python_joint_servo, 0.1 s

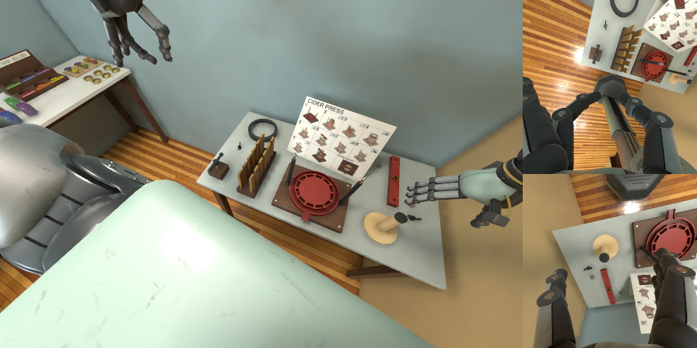R joints 131 44 -132 112 -69 23 61, 497 -273 370, -1 0 -100, 0 100 0, 126, tips 0 -75 145, 23 74 147, 0 74 147, -23 74 147. L joints 17 133 -4 104 -79 51 -142, 377 492 591, 17 -16 -97, 36 -91 21, 26, tips 0 23 145, 23 -103 129, 0 -21 147, -23 -100 132. Torso joints 841. Base. Camera 113 37 793, 45 28 -85, 52 -85 0
right.servo_j([2.289, 0.764, -2.300, 1.951, -1.208, 0.398, 1.069])
right.gripper.move(0.126)
right.move_thumb(0.000, -0.075, 0.145)
right.move_index(0.023, 0.074, 0.147)
right.move_middle(0.000, 0.074, 0.147)
right.move_ring(-0.023, 0.074, 0.147)
left.servo_j([0.299, 2.328, -0.077, 1.819, -1.381, 0.896, -2.484])
left.gripper.move(0.026)
left.move_thumb(0.000, 0.023, 0.145)
left.move_index(0.023, -0.103, 0.129)
left.move_middle(0.000, -0.021, 0.147)
left.move_ring(-0.023, -0.100, 0.132)
torso.move(0.841)
base.move(0.000, 0.000, 0.000)

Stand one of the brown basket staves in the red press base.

right.servo_j([2.289, 0.763, -2.300, 1.950, -1.208, 0.398, 1.069])
left.servo_j([0.411, 2.231, -0.156, 1.848, -1.354, 0.854, -2.332])
left.move_middle(0.000, -0.020, 0.147)
left.move_ring(-0.023, -0.104, 0.128)
